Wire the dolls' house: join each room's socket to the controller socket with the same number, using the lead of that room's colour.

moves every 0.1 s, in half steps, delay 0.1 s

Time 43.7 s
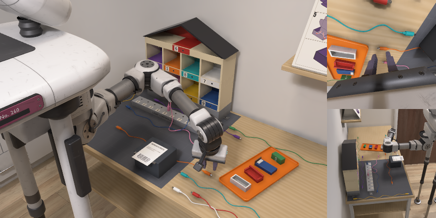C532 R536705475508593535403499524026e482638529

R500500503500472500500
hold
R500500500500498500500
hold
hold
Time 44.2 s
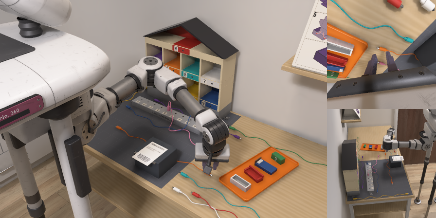C532 R536706475502593536400500507026e484635527

R500500500501484501500
R499502501503468500500e514486489
R500502500503460500500e518470482
R500502500503460500500
R499502501501460501500
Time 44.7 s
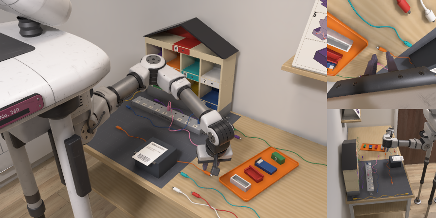C532 R536706475493592537402500482026e487632524

R499502501501460501500
R499502501503460500500e513478484
R499502501503460500500
R500502503501460501500e508484489
R499504501501458501500
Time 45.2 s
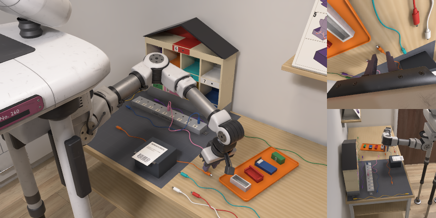C532 R535706476479592533415500448026e490630522

R499502501503458503500
R499502499503460503500
R500502500501460501500
R499502501501460501500
R499502501501460501500
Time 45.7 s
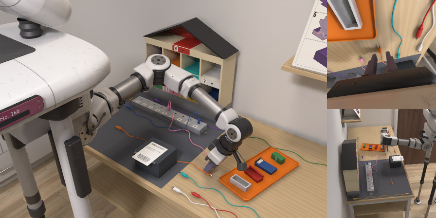C532 R535707476468591526437500423026e491631521

R499502501501460501500
R500504503501460501500
R499504501500460503500
R500502500500460503500
R500502500500460503500
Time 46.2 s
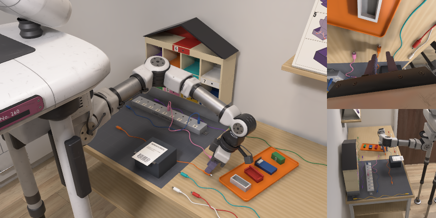C532 R535708476459590513468499405026e490633522

R500502500501460501500
R499502501501460501500
R499502501500460503500
R500502503500460503500
R500504500500460503500
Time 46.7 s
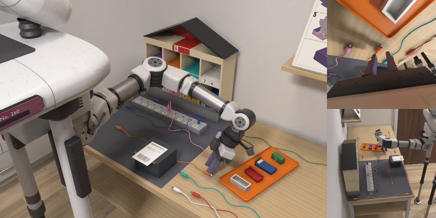C532 R535708476455589496508500400026e487635525

R500502500500460503500
R499502501500458503500
R500502500499458501500
R499502501499460501500
R500502500499460501500
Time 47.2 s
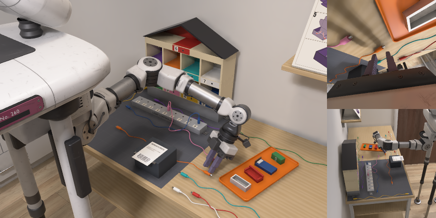C532 R535709476457588481541500409026e483636528

R500502500500460503500
R500502500497460503500
R499502501497460503500e469510520
R499502501499460501500
R499504501499460501500
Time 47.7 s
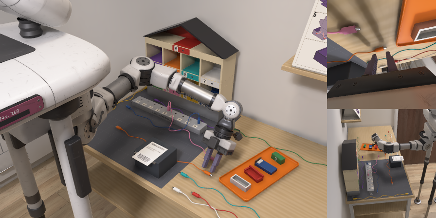C532 R535709477465587465570500429026e476638533

R499504501499460501500
R500502500499460501500
R500500500499460501500
R500502500497460500500
R499502501497458500500
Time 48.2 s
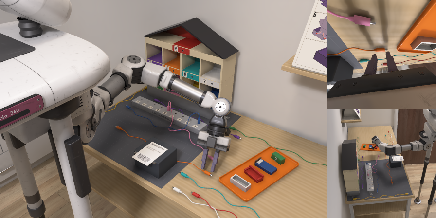C532 R534710477481586453593500462026e465638539

R500502500497458500500
R500502500499460501500
R500502500499460501500
R500502503497460500500
R499502501497460500500
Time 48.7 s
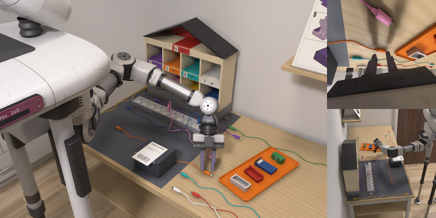C532 R534711477499585447600500498026e455635542

R500502500497460500500
R500502500497460500500e465488507
R500504500499460499500
R499502501499460499500
R500502500499460499500
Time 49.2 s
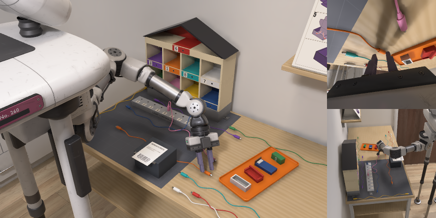C532 R534712477519584449594500534026e447631544

R500502500497460500500
R500502500497460500500
R499502501499458499500
R500504503499458499500
R500506500499464499500
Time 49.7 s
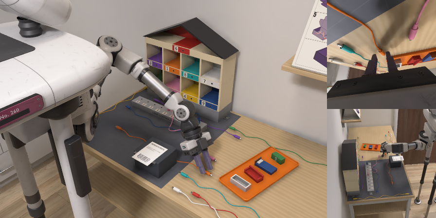C532 R534712477537583458575500566026e446616540

R499510499499468499500e564388436
R499512501499478499500e568402435
R500514503e547450459
R500512503e520492489
Re507500499
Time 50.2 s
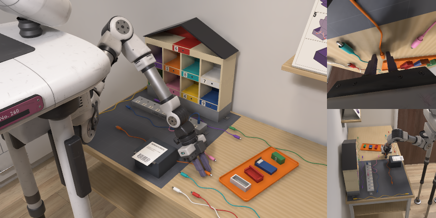C532 R534715477545582463564500577026e457599529

hold
R499506501500500503475
hold
hold
R499506499
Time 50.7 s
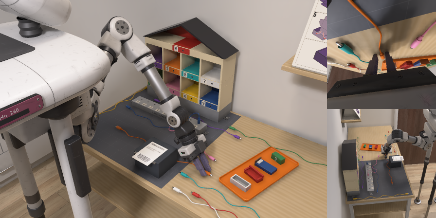C532 R534715478545582463564500577011e456599530

hold
hold
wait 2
R499484499501500501500
R499458501503502503500
R493430518508508508500
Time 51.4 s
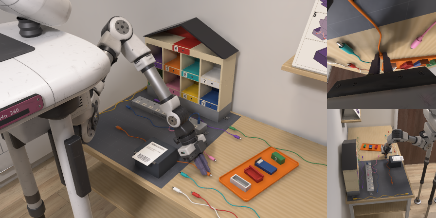C532 R534714478544582464564500577010e456599530

R480420540514516517500e409526534
R466428565520520523500e414538532
R457448585521520524500e426552531
R453470598524520524500e442558530
R453482603525522523500e455558525
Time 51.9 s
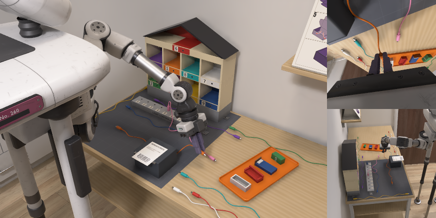C532 R528697490527592471573499568010e435606538

R452488605527522521500e469538514
R452492605528520523500e475524508
R449492605530520521500e477510503
R449492602530520518500e476510501
R442492600531520517500e469506500
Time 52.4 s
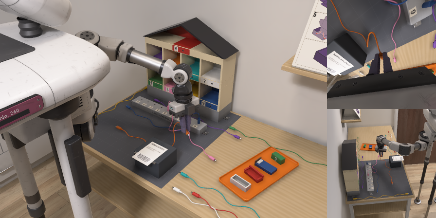C532 R514693519504600494586500552010e425615541

R438492596531522517500e467498496
R435492593533522516500e459504496
R431492589531520514500e452500491
R425492586533520513500e439504490
R421492582533520513500e434508487
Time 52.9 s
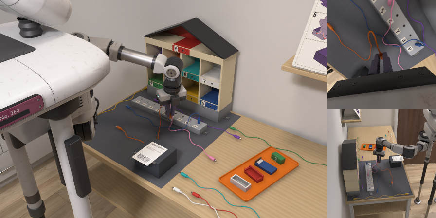C532 R500691541493598519593499537010e416616541

R421492579533520510500e429500480
R419492578534520509500e424488472
R416490578534520509500e415510472
R418490576534520506500e412518466
R419492578533520504500
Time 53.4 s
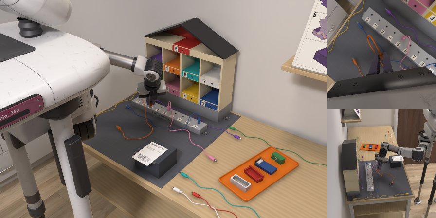C532 R479688562491587548598499519010e396616535

R419494578535520504500
R424500582534520503500
R435510588534520500500
R460530588534520500500
R487546581531518500500e483554503
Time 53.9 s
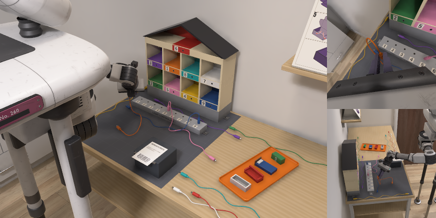C532 R459688586502567574600499499010e373622523

R510550561520512500500e511536520
R518540538508506500500e524522524
R517524517e517514517
Re507506507
hold
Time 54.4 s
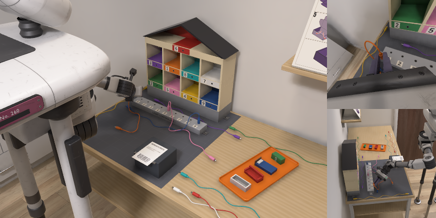C532 R461698598508557581600500491010e376628527

hold
hold
R520498517
R537498531501500499500
R541506533
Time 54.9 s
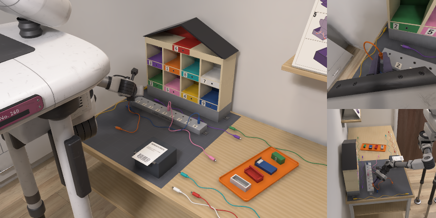C532 R465697601508557582600499491010e380629530

R531514523
R518518513e521510516
R508518506
R501516501
R500514500
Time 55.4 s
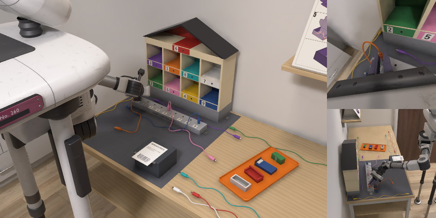C532 R469701604508557582600499491010e384632533

R500512500
R500510500
R500512500
R499514499
hold
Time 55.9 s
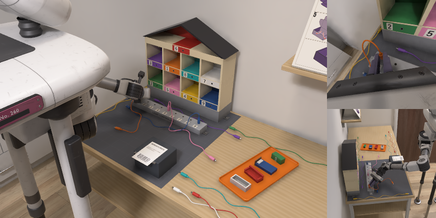C532 R469704604508557582600499491010e384635533

R500508500
R500508500
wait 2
R500514500
R500518500
R500522500
R500522500
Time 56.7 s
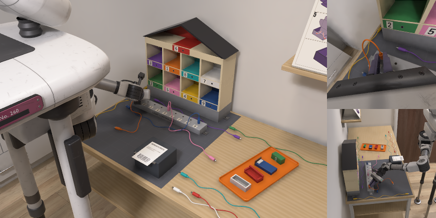C532 R469705604508556583600499491010e384637534

R500522500
R500524500
hold
hold
R500510500
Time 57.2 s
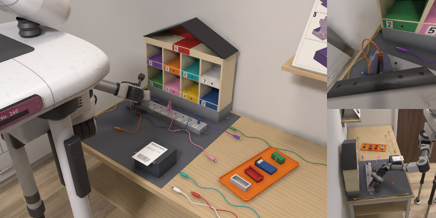C532 R469705604508554584600499491010e384638534

R500498500
R500496500
hold
hold
R500496500501500499516
hold
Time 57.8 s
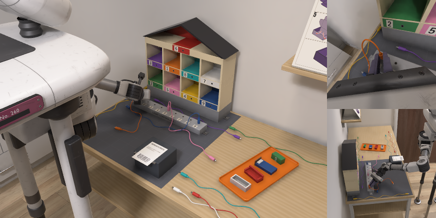C532 R469705604508557582600499491010e384636533

hold
hold
hold
hold
R497490489e496484496
R493468470e489468489
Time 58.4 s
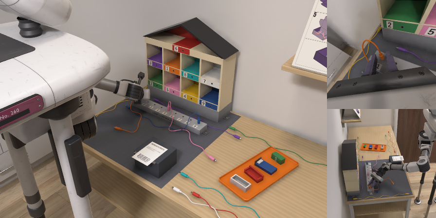C532 R469705604508557582600498491026e384635533

R482448448494496500500e479450479
R465436433484486501500
R465436422477480500500
R483444412475478500500
R511458407475478500500e523454500
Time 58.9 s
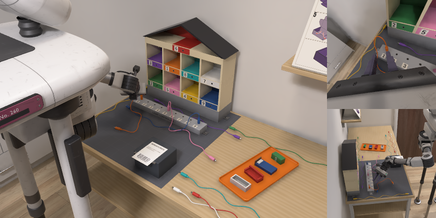C532 R463692590502564577600498499026e379624528

R544474408475478500500e554470526
R568486412475478497500e576488543
R581494417476476496500e590500551
R585498418476476496500
R586498419475478494500
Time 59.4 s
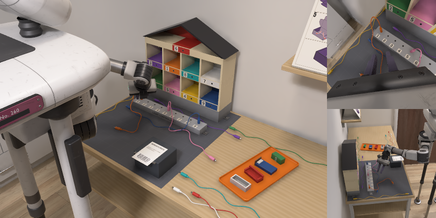C532 R474686567490579561598498519026e392617534

R586496419475478494500
R585498421476478493500
R585498421477478491500
R585498421477478489500
R586498419477478489500
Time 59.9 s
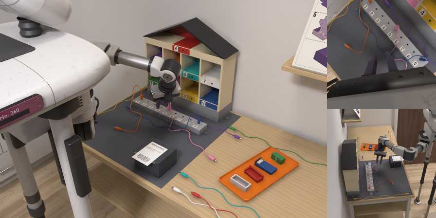C532 R496685546485590540592499538026e417621542

R586496419477478489500
R589498422479478487500e582490497
R592502428479478487500e581488493
R598506439480478486500
R606514453480478483500
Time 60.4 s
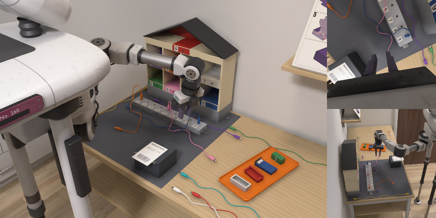C532 R521684523489598516582499558026e443623543

R609522473480478483500
R610528492482478482500
R610534511484478482500
R607538526484478482500
R605540534486478480500
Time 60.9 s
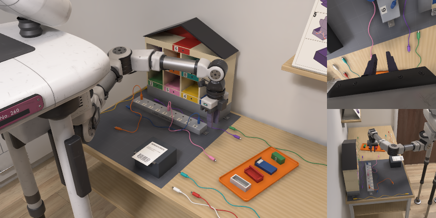C532 R546690519501600500570499572026e458631541

R605542537486478480500
R599540537487478479500
R589536533489480480500
R562526526494486486500
R530512513
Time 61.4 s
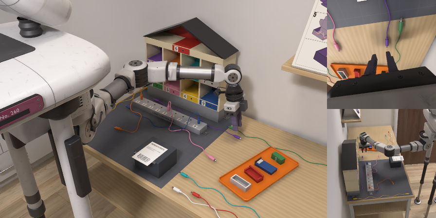C532 R572700526518598488554500584026e471643536

R507502507501498496500
hold
hold
R490516507494500489504
R483532514487500479500
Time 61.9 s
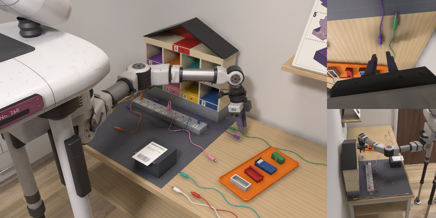C532 R576701528522597488552499586026e471646536

R479542518483498472500
R484540513484498473500
R489536508487500479500
R494532506492500486500
R497526503494500492500
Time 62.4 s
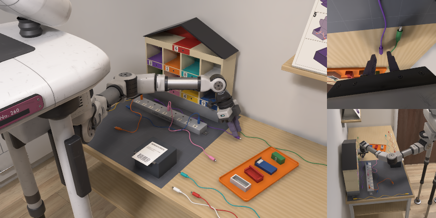C532 R572711531542588476551499586030e457659540

R499520501
hold
hold
R500502500501500501470
hold
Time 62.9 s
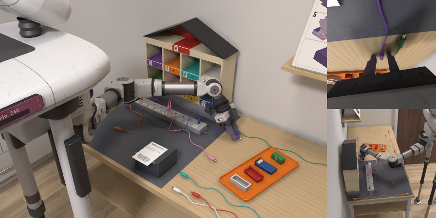C532 R572714532544586475551499586030e456661540

hold
hold
hold
hold
hold
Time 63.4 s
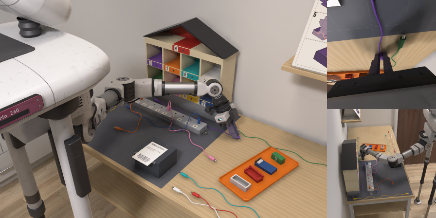C532 R572714532543587475551499586010e456661540

hold
R500476500
R497448500501502501500
R487420499508508511500e511446506
R476406499514516523500e524424501
R467396496517522528500
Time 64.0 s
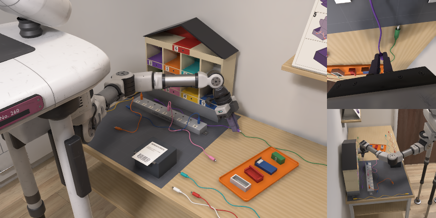C532 R569700532535591478556499583010e458651541

R463400497517522525500
R475436497510514516500
R490476499503506506500
hold
hold
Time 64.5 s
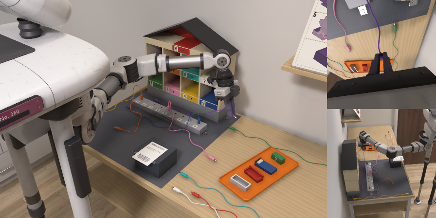C532 R564686531522596482564499577010e461639540

hold
hold
R489480500508512508500
R477458500516524516500
R473442499518532518500
R470442499518532518500
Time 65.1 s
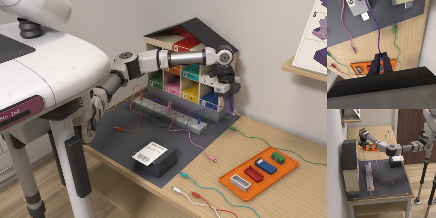C532 R561679531512599488574499567010e463633539

R470440499520532517500
R467438499520532514500
R465436499520534514500
R463436500520534511500
R460432500520534511500e486458494
